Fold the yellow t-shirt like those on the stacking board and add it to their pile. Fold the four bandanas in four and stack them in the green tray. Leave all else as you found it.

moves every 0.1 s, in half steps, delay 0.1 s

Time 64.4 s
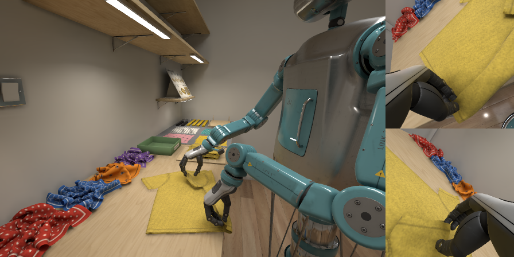C513 R496601449485599499401485496031t515524624i521570625m504570625e583544497 L523604376530595501595470502000t515458623i521445625m504445624e574554316

R490518500499500506500 L494508501
R496510501
hold
hold
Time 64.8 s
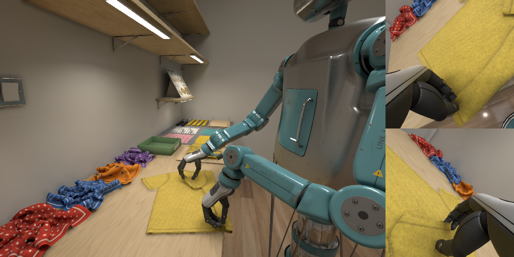C513 R494605449481598499402481496031t515524624i521570625m504570625e583546495 L522606376531595501595469502000t515458623i521445625m504445624e573554317

hold
hold
R500504500
R498508500
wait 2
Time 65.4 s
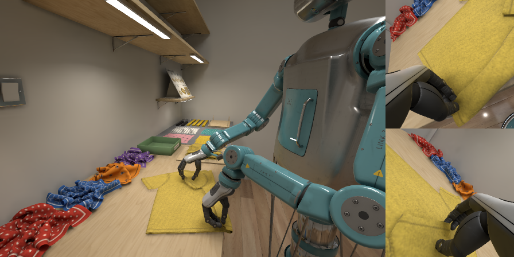C513 R494605449481598499402481496031t515524624i521570625m504570625e583546494 L522606376531595501595469502000t515458623i521445625m504445624e573554317

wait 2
R500502500
R500504500
R500504500
R500504500
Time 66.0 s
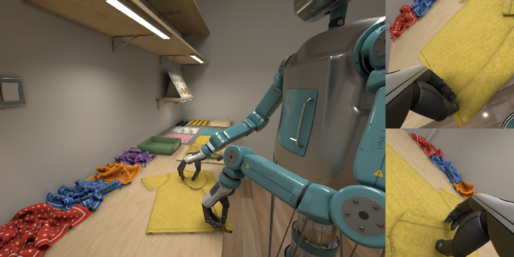C513 R494606449481598499402481496031t515524624i521570625m504570625e583546494 L522606376531595501595469502000t515458623i521445625m504445624e573554317

R500506500
R500506500
R500506500t500499501
Rt500496501i500502500m500502500 L500500500
